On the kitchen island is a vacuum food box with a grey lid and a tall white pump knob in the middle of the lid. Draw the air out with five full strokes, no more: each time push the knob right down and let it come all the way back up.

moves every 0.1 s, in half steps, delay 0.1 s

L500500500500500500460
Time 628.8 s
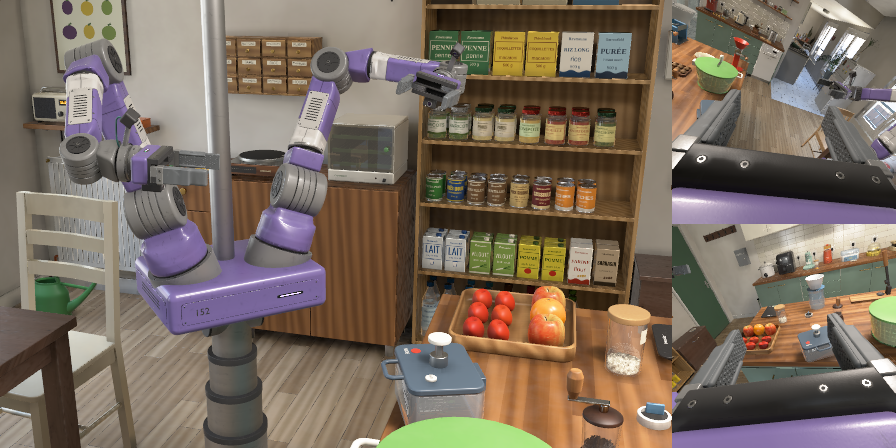C517 R446577576600507495495505400094e375538644 L545555659460507409411474537094e496549732

L501506491501500498460
L499516476505498496460
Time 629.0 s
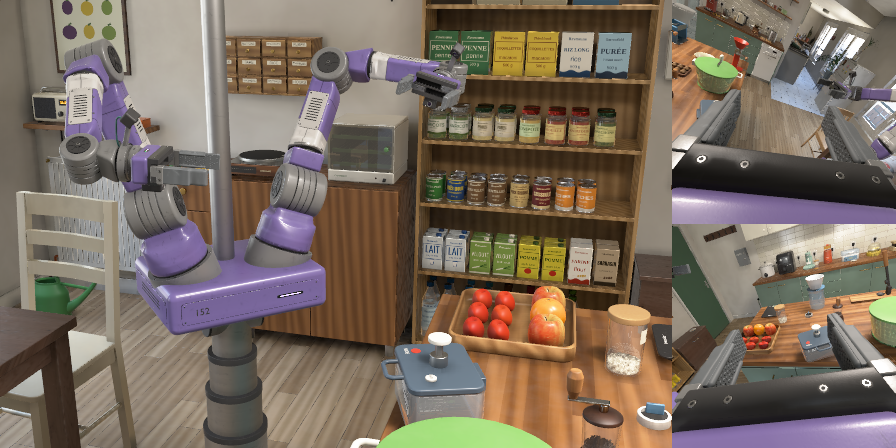C517 R446577576600507495495505400094e375538644 L545555658460507409411474537094e497548731

L498528456511498495500
L498540441514496493460
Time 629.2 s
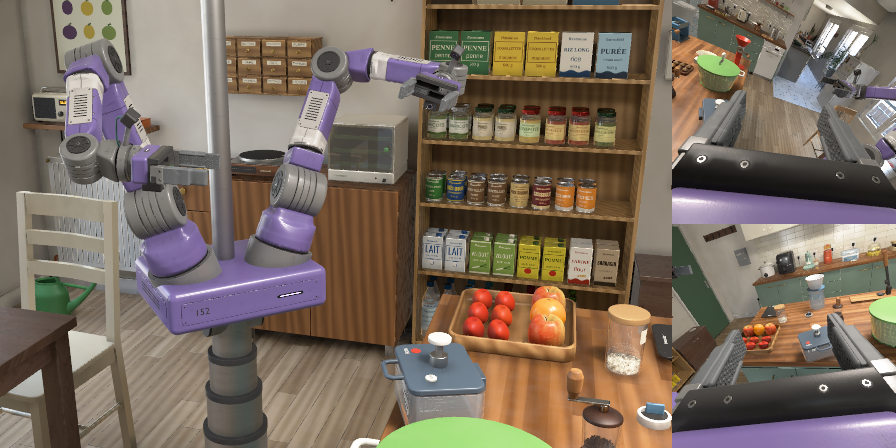C517 R446577576600507495494505400094e375538644 L545558653461511409410475536068e497548730

L500548428517494492460
L499554418518494491460
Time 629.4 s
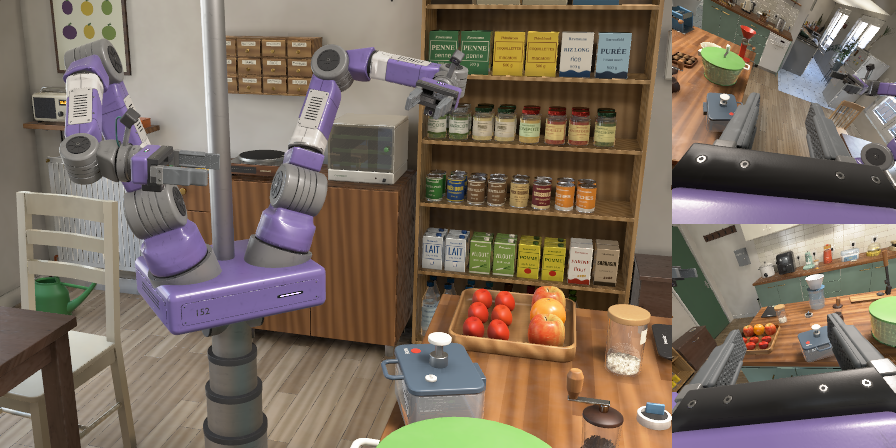C517 R446577576600507495494505400094e375538644 L545563646463518409409475532039e497546727

L500560413519494489460
L500560413520494487500
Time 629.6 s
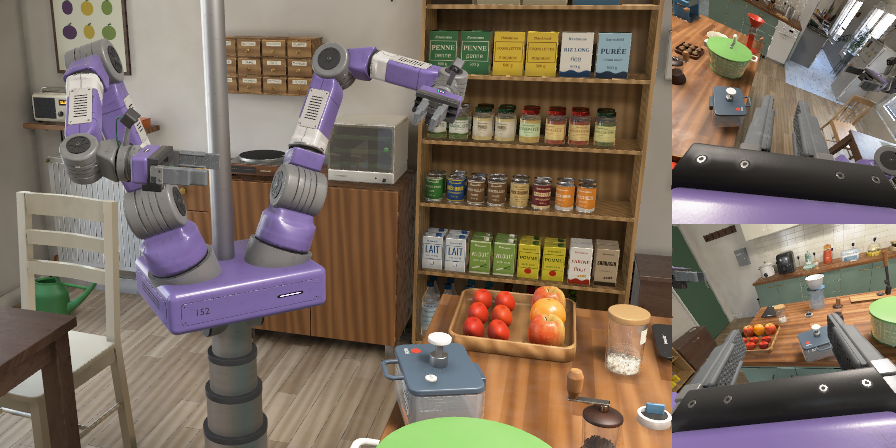C517 R446577576600507495494505400094e375538644 L545570636465526410407477529011e499544722

L500560416521494490500
L500560416521494490500
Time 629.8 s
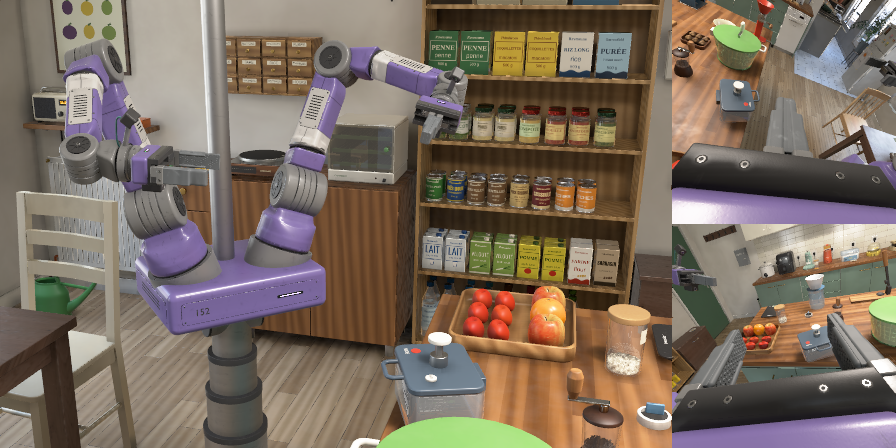C517 R446577576600507495494505400094e375538644 L545576627468535412406478525000e501543717

L499560415519494489500
L499560415519494489500
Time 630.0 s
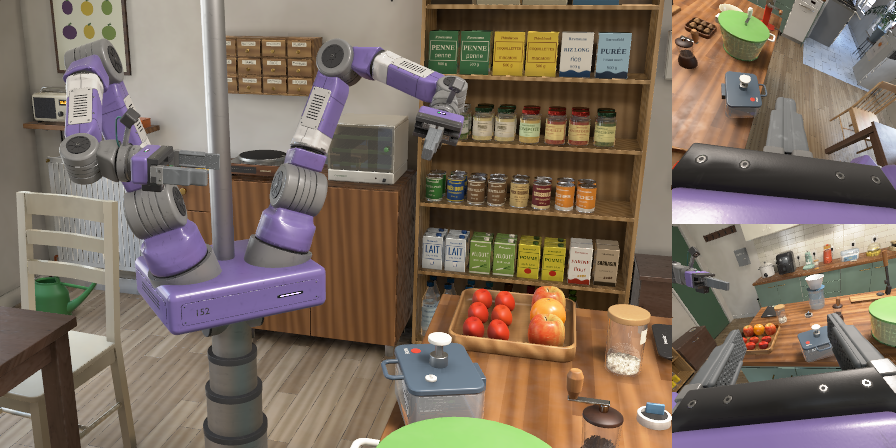C517 R446577576600507495494505400094e375538644 L545583618471542414404480522000e503542712

L500562416519494489500
L499560418520494487500
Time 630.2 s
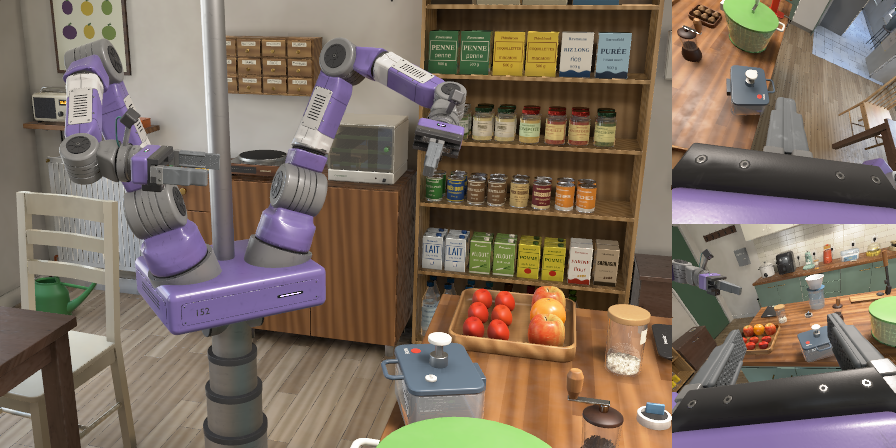C517 R446577576600507495494505400094e375538644 L545589609475550417403483519000e505541705

L499562418520494487500
L499562418519492489500
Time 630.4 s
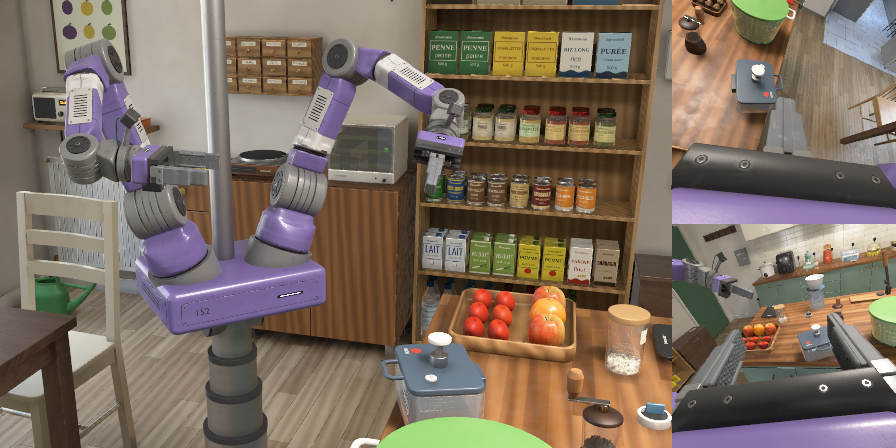C517 R446577576600507495494505400094e375538644 L545596600479557421402486516000e507540697

L501562419519492489500
L501562419519494489500
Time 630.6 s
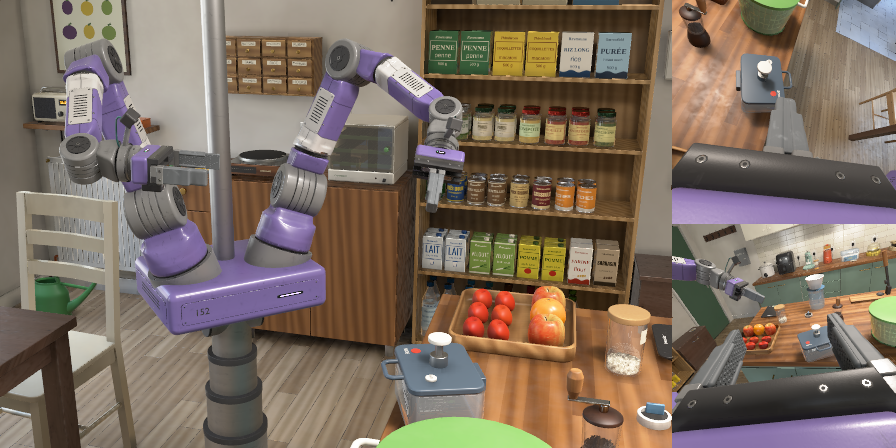C517 R446577576600507495494505400094e375538645 L545603591483564425401489512000e509541689

L500564421521494490500
L499566422519494489500
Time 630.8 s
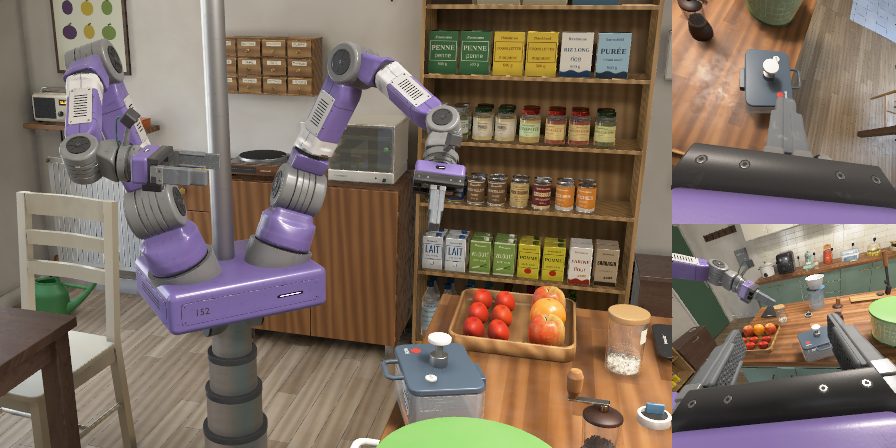C517 R446577576600507495494505400094e375538645 L545610582487570430401491510000e510542679

L498564427519494489500
L498558434517494489500
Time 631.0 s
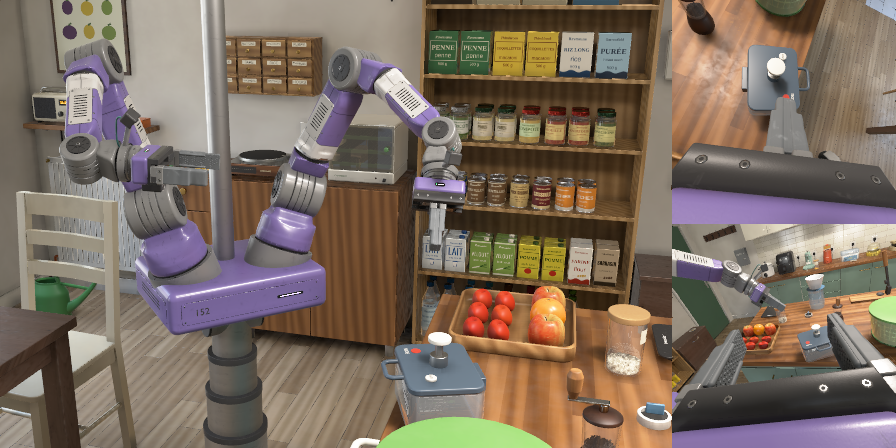C517 R446577576600507495494505400094e375538645 L545617574491576435400495507000e510544668

L500550445514496490500
L502542458512496493500
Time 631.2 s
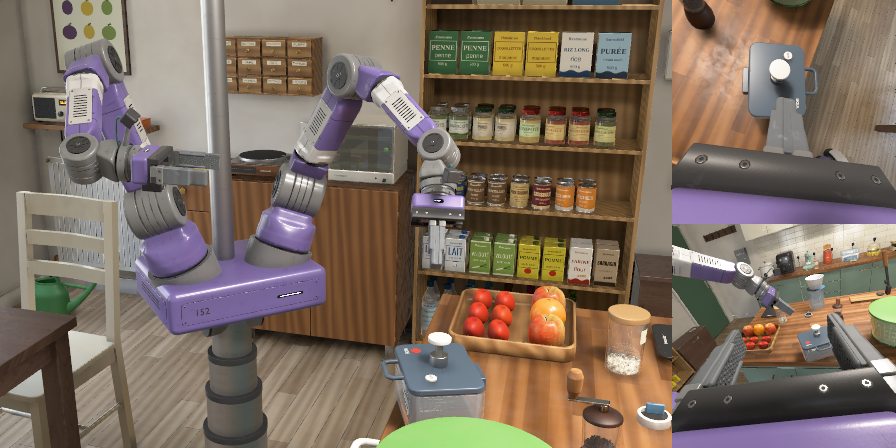C517 R446577576600507495494505400094e375538645 L545623568495579439400498505000e509547660

L501530469508496496500
L500520481505498496500
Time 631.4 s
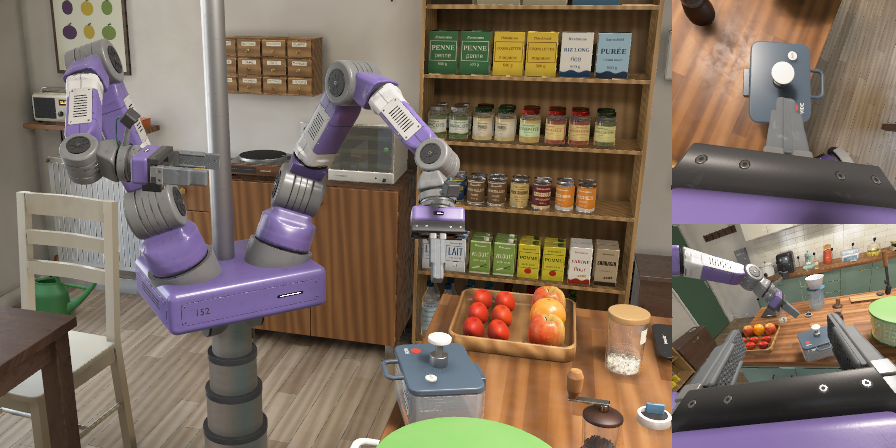C517 R446577576600507495494505400094e375538645 L545626564497581442400499504000e508549655

L499512490
hold
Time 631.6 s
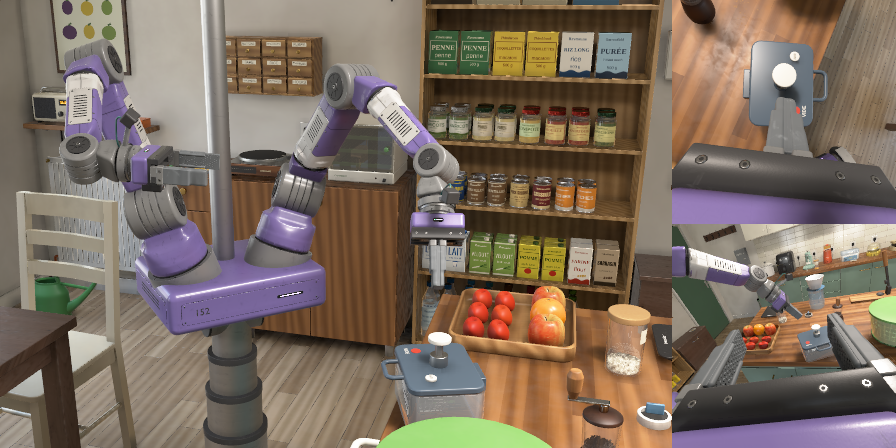C517 R446577576600507495494505400094e375538644 L545628563498582443400500504000e508549653

hold
L499502497
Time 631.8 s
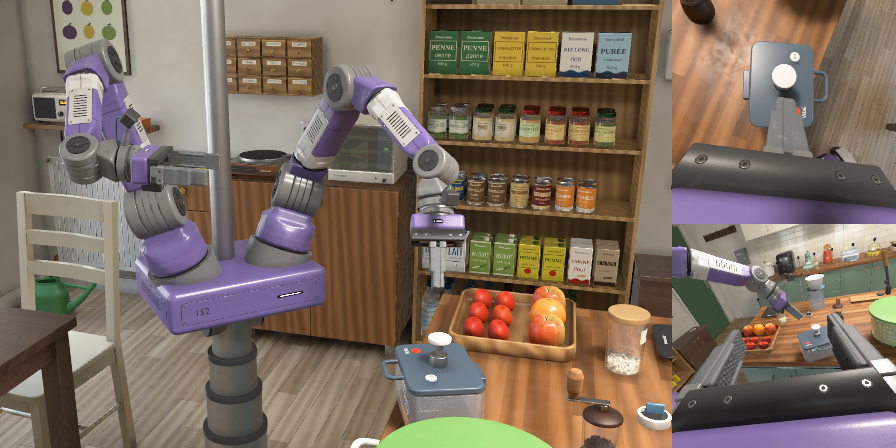C517 R446577576600507495494505400094e375538644 L545628563498582443400500504000e508550653

L499506480
L499514461
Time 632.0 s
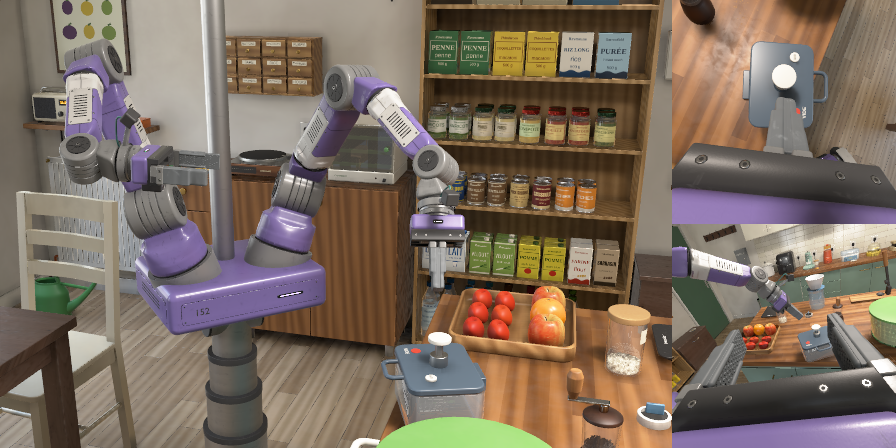C517 R446577576600507495494505400094e375538644 L545628561498582443400500504000e508550652

L498526441
L498536431
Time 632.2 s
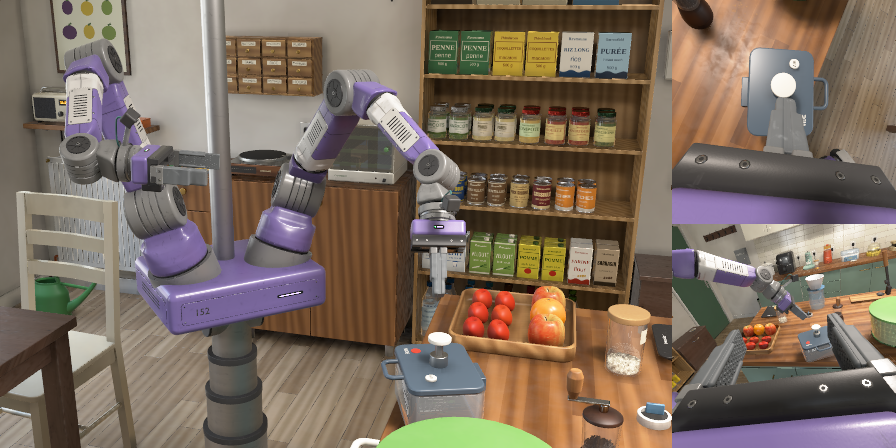C517 R446577576600507495494505400094e375538644 L545631555498582443400500504000e508554646

L498546441
L500554460
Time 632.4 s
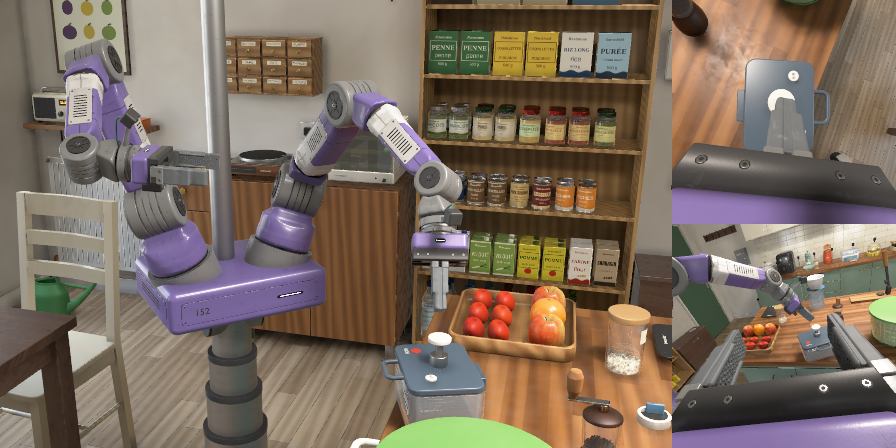C517 R446577576600507495494506400094e375538644 L545636549498582443400500504000e509559640

L500552481
L501544496500500500500
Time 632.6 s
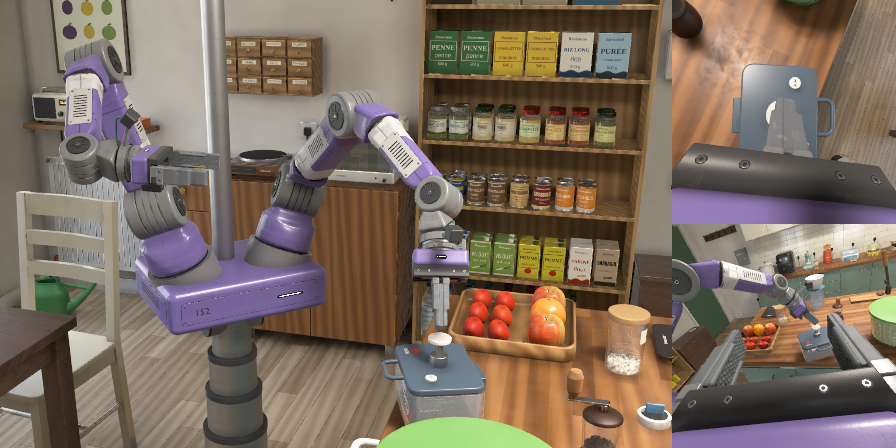C517 R446577576600507495494505400094e375538644 L545642546498582443400500504000e510563637

L500536500
L500534500
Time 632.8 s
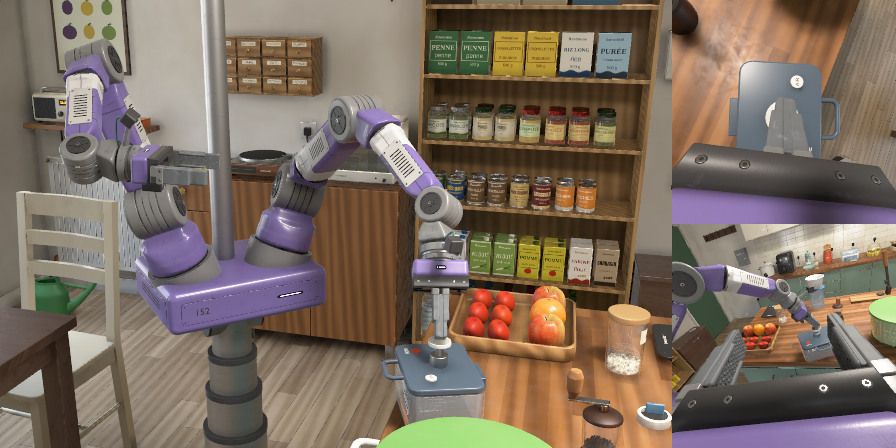C517 R446577576600507495494505400094e375538644 L545645546498582443400500504000e511564636

L500528500
L500524500
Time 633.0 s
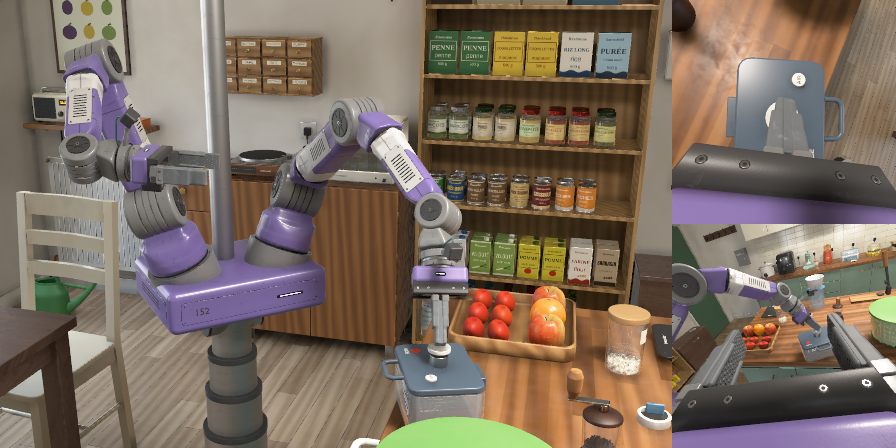C517 R446577576600507495494505400094e375538644 L545647546498582443400500504000e511565636

L500518500
hold
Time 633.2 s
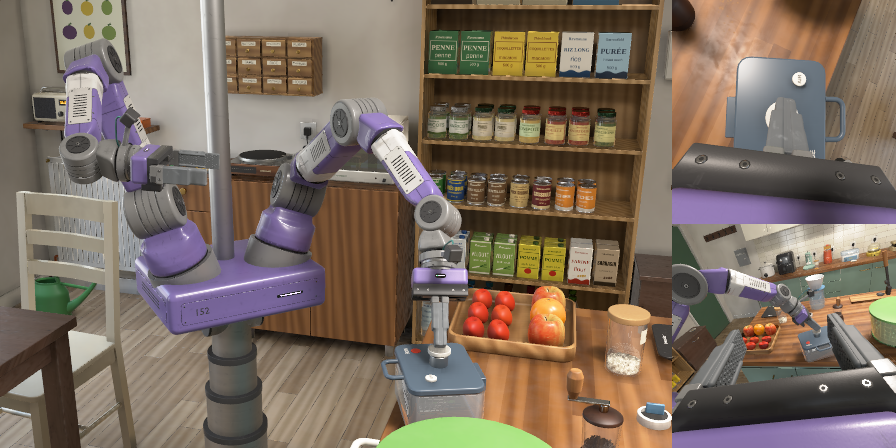C517 R445577577600507495494505400094e375538644 L545647546498582442400500504000e512565636

hold
L500502500
L500484500
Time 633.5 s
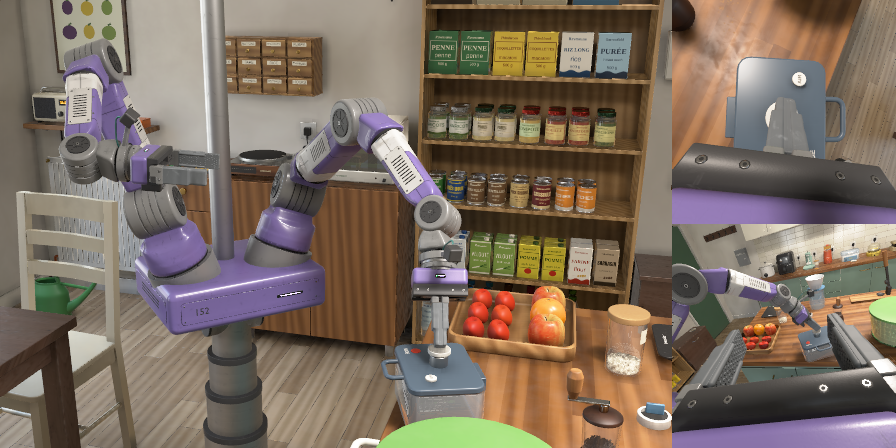C517 R446577576600507495494505400094e375538644 L545647546498582443400500504000e511565636

L500466500
L500462500
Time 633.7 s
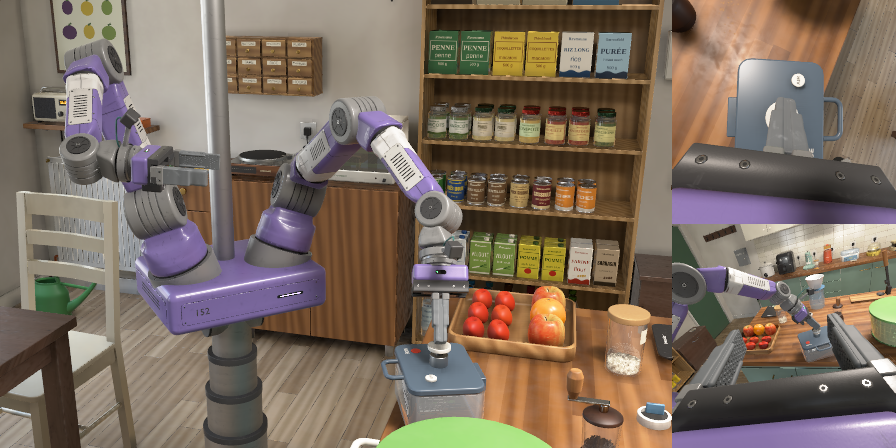C517 R446577576600507495494505400094e375538644 L545643546498582443400500504000e510563636

L500490500
L500522500
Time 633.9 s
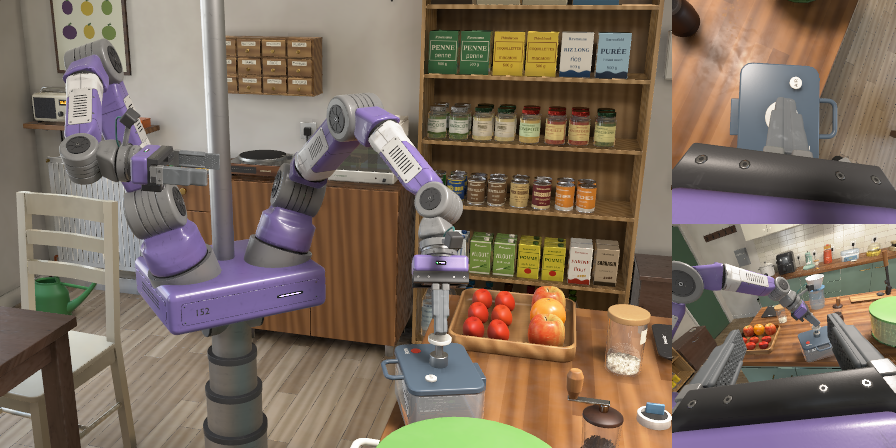C517 R446577576600507495494505400094e375538644 L545642546498582443400500504000e510563637

L500536500
L500532500
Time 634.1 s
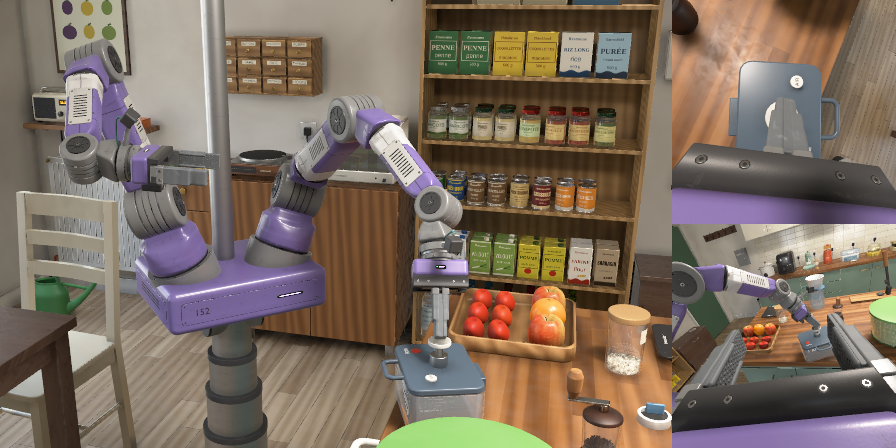C517 R446577576600507495494505400094e375538644 L545645546498582443400500504000e511564636

L500526500
L500520500
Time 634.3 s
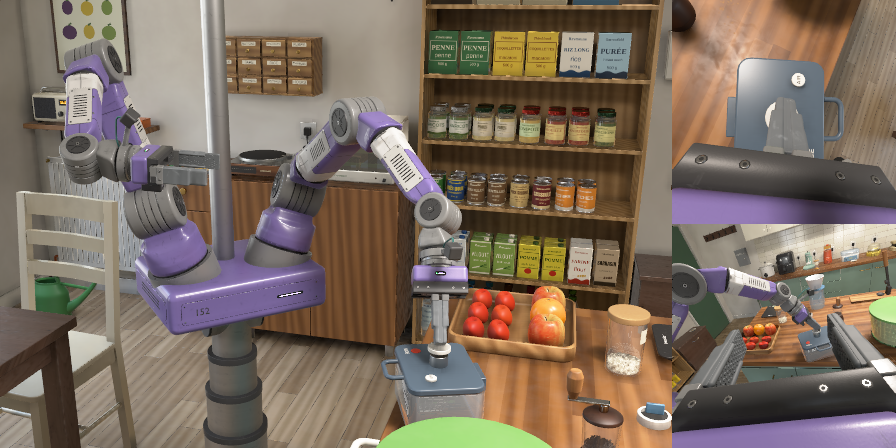C517 R446577576600507495494505400094e375538644 L545647546498582443400500504000e511565636

L500502500
L500484500
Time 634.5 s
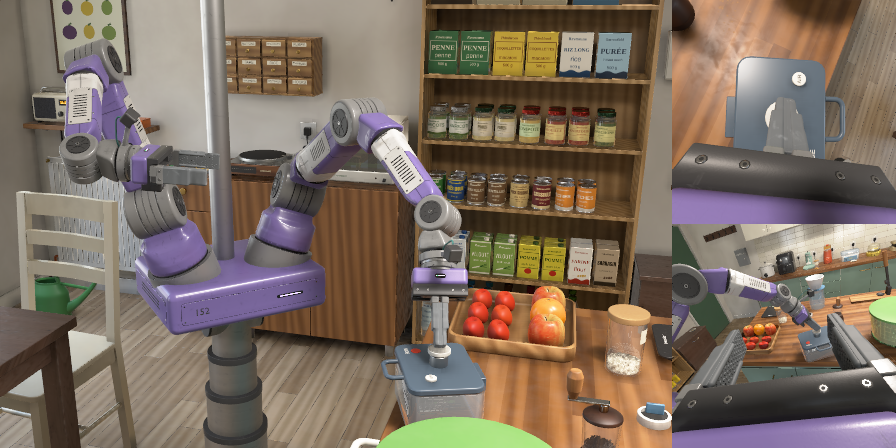C517 R446577576600507495494505400094e375538644 L545647546498582443400500504000e511565636

L500466500
L500462500
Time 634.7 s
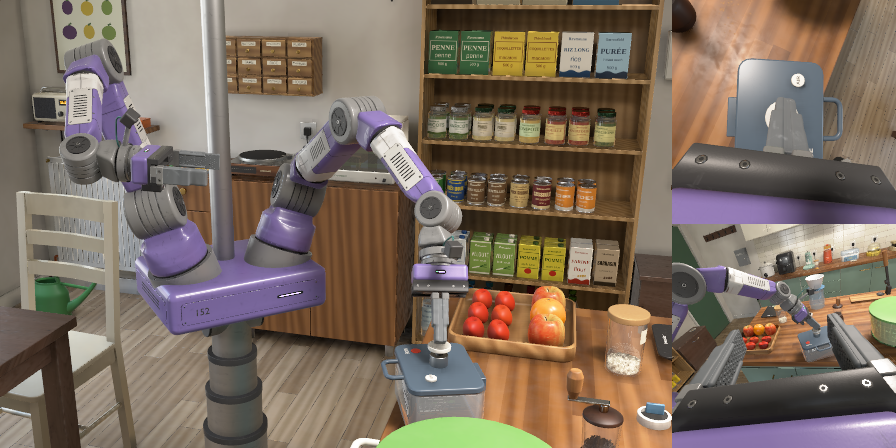C517 R446577576600507495494505400094e375538644 L545643546498582443400500504000e510563636

L500490500
L500522500
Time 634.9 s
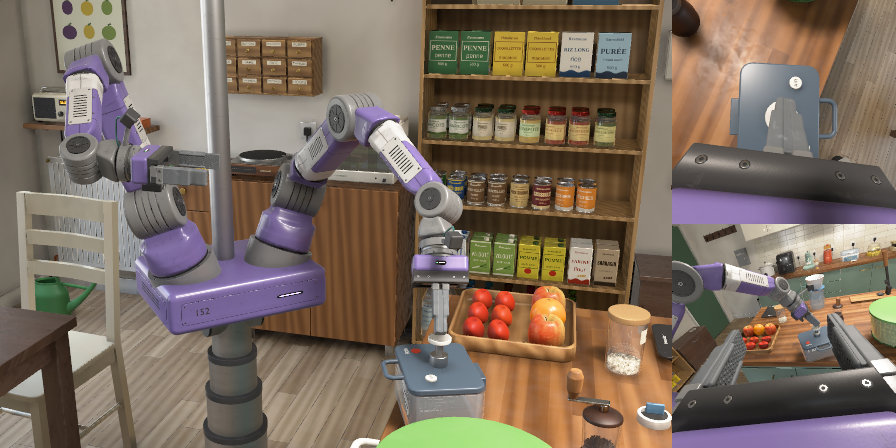C517 R446577576600507495494505400094e375538644 L545642546498582443400500504000e510563637

L500536500
L500532500
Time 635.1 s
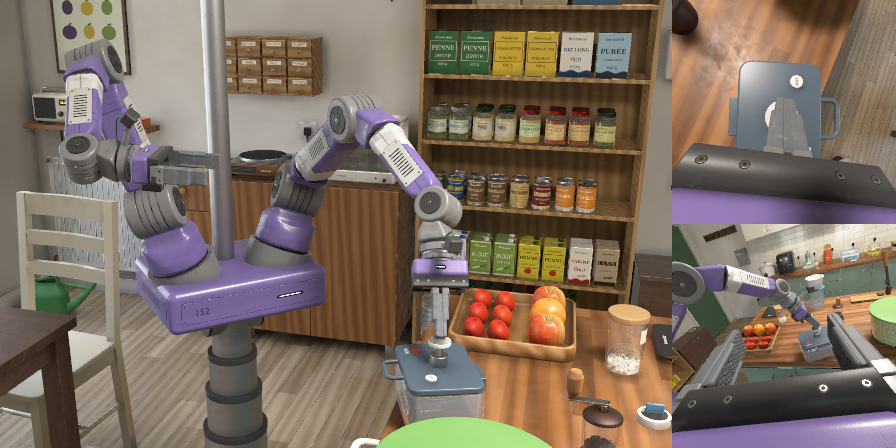C517 R446577576600507495494505400094e375538644 L545644546498582443400500504000e510563636

L500526500
L500520500
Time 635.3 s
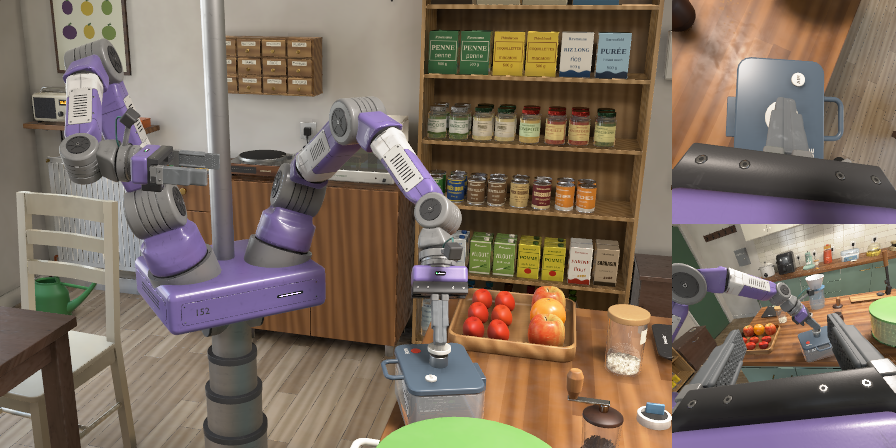C517 R446577576600507495494505400094e375538644 L545647546498582443400500504000e511565636

L500502500
L500484500
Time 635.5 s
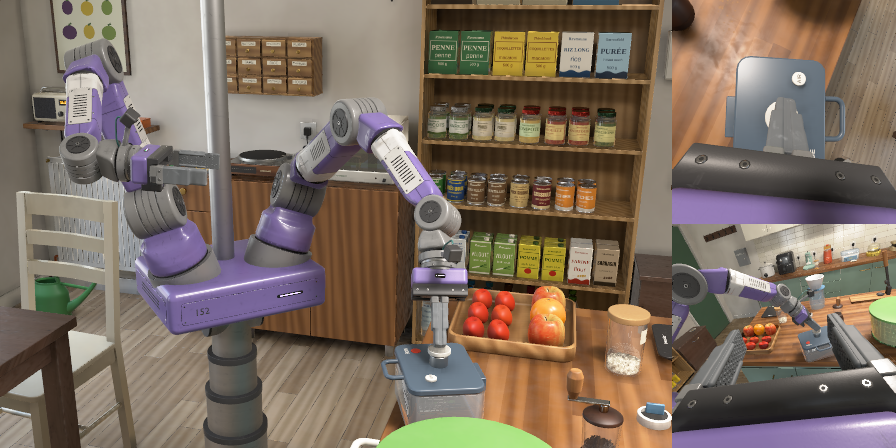C517 R446577576600507495494505400094e375538644 L545647546498582443400500504000e511565636

L500466500
L500462500
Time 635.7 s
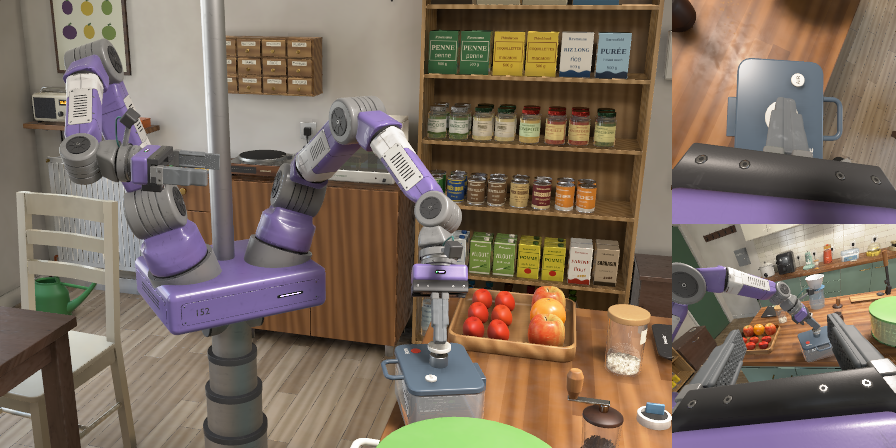C517 R446577576600507495494505400094e375538644 L545644546498582443400500504000e510563637

L500490500
L501522498
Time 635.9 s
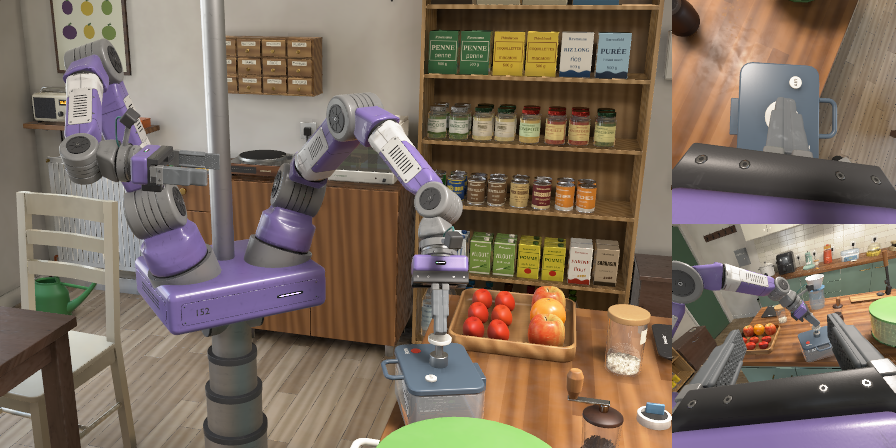C517 R446577576600507495494505400094e375538644 L545642546498582443400500504000e510563637

L501534498
L500532500
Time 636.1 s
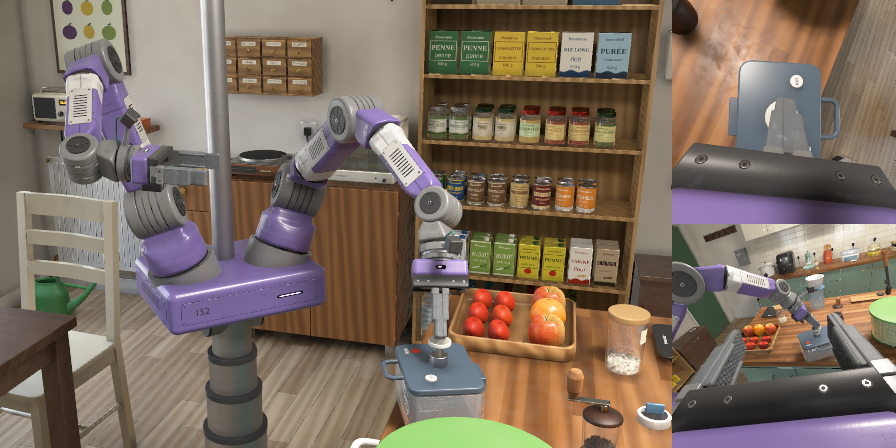C517 R446577576600507495494505400094e375538644 L545645546498582443400500504000e510564636

L500526500
L500520500
